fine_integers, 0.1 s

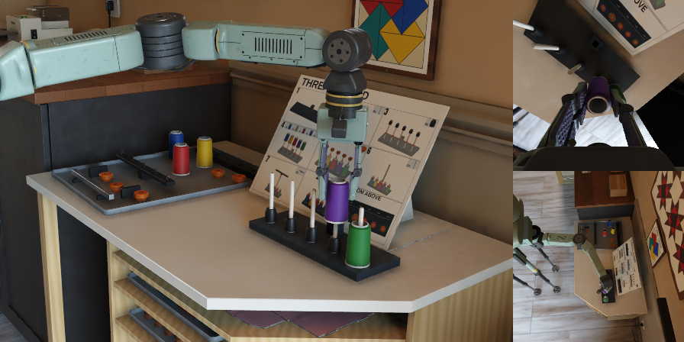R 698 -443 141, 0 0 -100, 56 -83 0, 38. Base. Camera -231 -1182 538, 67 68 -30, 72 -69 2
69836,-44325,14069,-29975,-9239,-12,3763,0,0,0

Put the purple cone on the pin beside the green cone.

69809,-44337,11619,-30000,-9233,-12,2809,5,-4,-1
